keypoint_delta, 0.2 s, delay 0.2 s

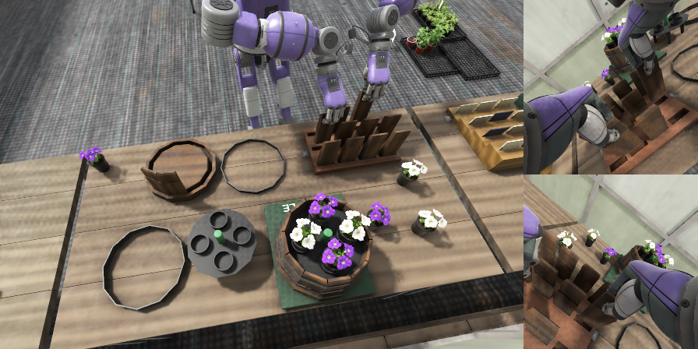R 207 642 598, 0 100 0, 27 0 -96, 7, tips 16 35 124, 21 57 125, 4 57 125, -12 55 122. L 334 641 690, 0 100 0, -5 0 100, 7, tips 16 -34 124, 21 -56 126, 4 -55 125, -12 -54 121. Base. Camera 838, -2 86 51, 100 3 0

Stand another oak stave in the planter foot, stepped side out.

R500444500496500491503500509t501518493i499490496m500496498r500496499 L500438500505499492493499507t501483494i499511496m500504498r500502499 B500500500
